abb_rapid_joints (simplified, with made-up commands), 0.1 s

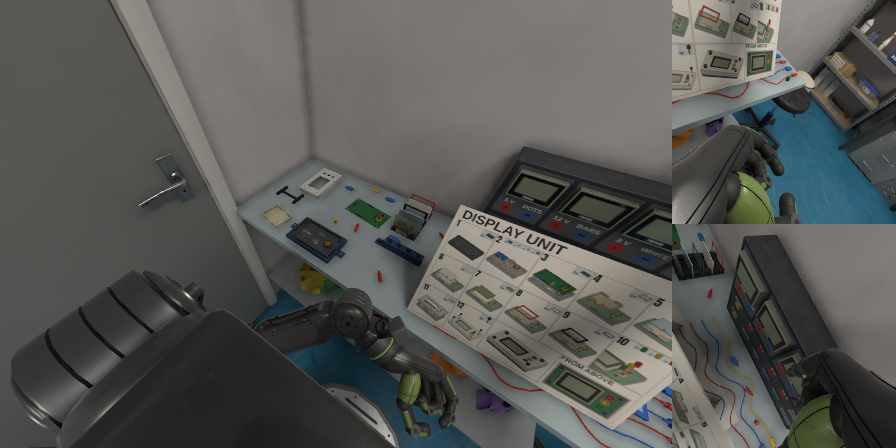R joints 106 33 -77 41 87 -98 -16, 597 -335 369, -30 -14 -94, 86 39 -33, 72, tips 15 -12 123, 16 105 124, 6 43 75, -10 40 66, -21 39 60. L joints 1 19 -41 132 58 -73 47, 174 -87 115, -68 -61 -40, -72 63 27, 10, tips 17 -29 106, 18 -65 108, 6 -43 74, -10 -40 66, -21 -39 60. Torso joints 431. Base. Head 33 47. Camera 89 42 600, 57 37 -73, 55 -84 0
T_ROB_R: MoveAbsJ [105.9,33.5,-76.5,41.4,87.0,-97.8,-15.6], v10, fine, tool0;
T_ROB_R: g_MoveTo 71.7;
T_ROB_R: Set_thumb [15.1,-12.3,123.0];
T_ROB_R: Set_index [15.6,105.5,123.8];
T_ROB_R: Set_middle [6.2,43.2,74.6];
T_ROB_R: Set_ring [-10.2,40.1,66.2];
T_ROB_R: Set_little [-21.3,39.3,60.1];
T_ROB_L: MoveAbsJ [0.7,18.5,-41.2,132.0,57.9,-73.1,46.9], v10, fine, tool0;
T_ROB_L: g_MoveTo 9.8;
T_ROB_L: Set_thumb [17.3,-29.2,106.5];
T_ROB_L: Set_index [17.5,-64.6,107.9];
T_ROB_L: Set_middle [6.2,-43.4,74.3];
T_ROB_L: Set_ring [-9.6,-40.4,65.9];
T_ROB_L: Set_little [-21.4,-39.3,59.7];
Set_torso [431.1];
Set_base [0.0,0.0,0.0];
Set_head [33.3,47.1];

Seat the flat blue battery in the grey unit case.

T_ROB_R: MoveAbsJ [105.3,35.8,-75.7,43.4,87.6,-97.4,-17.2], v100, fine, tool0;
T_ROB_R: g_MoveTo 64.2;
T_ROB_R: Set_thumb [15.1,-3.3,124.0];
T_ROB_R: Set_index [14.6,96.5,124.8];
T_ROB_R: Set_middle [6.2,43.2,74.5];
T_ROB_R: Set_ring [-10.5,41.0,66.7];
T_ROB_R: Set_little [-20.5,38.6,60.5];
T_ROB_L: MoveAbsJ [0.8,18.5,-41.4,132.0,57.7,-73.1,47.0], v10, fine, tool0;
T_ROB_L: g_MoveTo 10.0;
T_ROB_L: Set_thumb [17.3,-29.0,106.6];
T_ROB_L: Set_index [17.2,-64.5,107.9];
T_ROB_L: Set_middle [6.1,-43.5,73.9];
T_ROB_L: Set_ring [-9.6,-40.4,66.0];
T_ROB_L: Set_little [-21.5,-39.3,59.9];
